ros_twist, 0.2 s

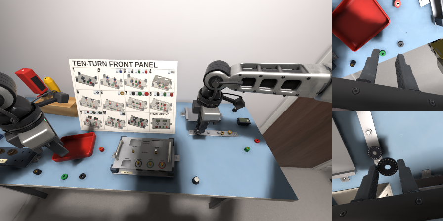R 414 -131 95, 0 0 -100, -100 4 0, 33. L 300 311 132, 0 0 -100, -65 -76 0, 28. Base. Head 0 46. Camera 121 0 474, 70 0 -72, 0 -100 0

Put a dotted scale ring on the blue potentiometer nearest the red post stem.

right_twist: {linear: {x: -0.114, y: 0.224, z: 0.019}, angular: {x: 0.00, y: 0.00, z: 0.00}}
right_gripper: {position: 0.023}
left_twist: {linear: {x: 0.000, y: 0.000, z: 0.000}, angular: {x: 0.00, y: 0.00, z: 0.00}}
left_gripper: {position: 0.028}
cmd_vel: {linear: {x: 0.000, y: 0.000}, angular: {z: 0.00}}
head: {pan: 0.00, tilt: 0.00}
